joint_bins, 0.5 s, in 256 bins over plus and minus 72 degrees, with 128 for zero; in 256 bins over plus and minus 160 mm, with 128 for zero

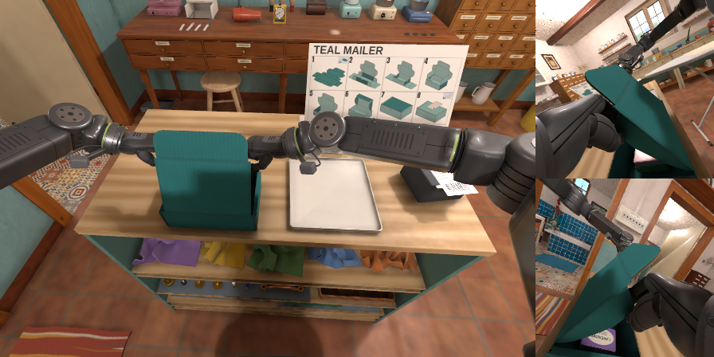R joints 82 34 -97 95 131 -26 -38, 496 50 960, -14 47 -87, 35 85 40, 0, tips -2 39 99, 18 36 102, 6 43 104, -9 36 47, -18 35 42. L joints 75 61 -86 84 148 -62 -69, 501 206 961, -17 -46 -87, -29 87 -40, 0, tips -2 -39 100, 18 -34 102, 6 -43 104, -9 -36 47, -18 -35 43. Torso joints 713. Base. Head 0 50. Camera 129 0 1379, 64 0 -77, 0 -100 0

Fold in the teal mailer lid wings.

121 124 131 113 138 118 128 0 128 128 128 128 126 126 128 128 128 128 128 128 128 128 128 120 117 135 109 123 117 140 0 129 128 129 128 129 126 128 127 128 128 128 128 128 128 128 129 128 128 128 128 128
